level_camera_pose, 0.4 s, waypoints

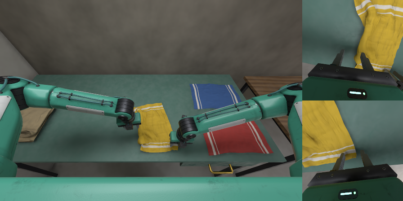R 142 676 245, -7 100 2, 100 7 0, 50. L -106 603 317, 1 99 14, 99 -2 12, 53. Base. Head 0 50. Camera 1505, 0 77 64, 100 0 0
R536669311493600502600507500050 L474651329501599514599498512053 B500500500 E500500

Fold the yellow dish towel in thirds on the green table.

R527654311500600501600500500050 L468653356500600507595498531050
